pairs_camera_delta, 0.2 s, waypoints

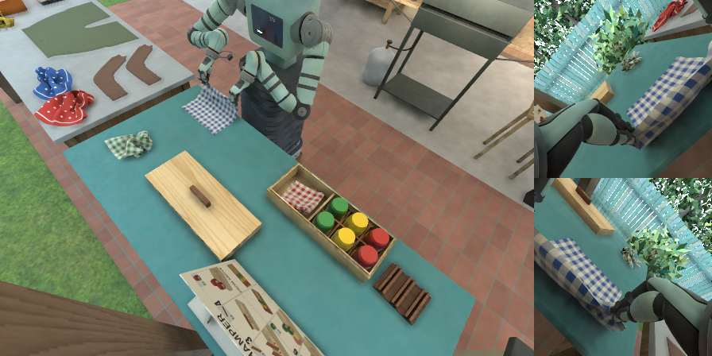R -297 -468 1220, -13 61 79, -67 53 -52, 0, tips 11 36 105, 21 39 105, 2 43 107. L -145 -345 1151, -13 60 79, 67 -54 52, 0, tips 14 -34 106, 22 -41 105, 4 -40 105. Base. Camera 1646, 7 -55 -83

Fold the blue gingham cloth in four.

R: position x=-7 y=+6 z=-6 rotation rx=+0.5 ry=+0.1 rz=+0.0 thumb thumb_x=+3 thumb_y=+18 thumb_z=-6 index index_x=-4 index_y=-8 index_z=-4 middle middle_x=+1 middle_y=-7 middle_z=-4 | L: position x=-7 y=+6 z=-6 rotation rx=+0.4 ry=+0.5 rz=-0.3 thumb thumb_x=+0 thumb_y=-19 thumb_z=-7 index index_x=-5 index_y=+11 index_z=-4 middle middle_x=+0 middle_y=+5 middle_z=-3
